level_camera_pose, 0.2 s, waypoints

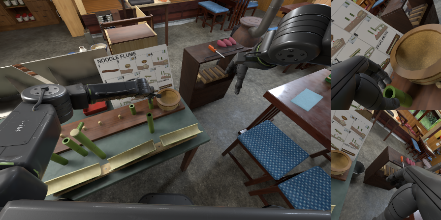R 219 279 333, 0 100 0, 3 0 100, 81, tips 13 -10 103, 18 89 104, 3 90 105, -11 90 102, -24 88 86. L -81 554 499, 0 100 1, -12 1 -99, 28, tips 13 -15 105, 18 -56 105, 2 -55 105, -10 -50 102, -23 -64 92. Base. Camera 630, 0 80 60, 100 0 0
R555570333500600500503500600081t500500500i500500500m500500500r500500500l500500500 L480638375500600501488501401028t500500500i500500500m500500500r500500500l500500500 B500500500

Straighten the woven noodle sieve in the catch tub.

L490633372500600501476501403052t500512500i500484500m501483500r500479500l500486499 B500499499
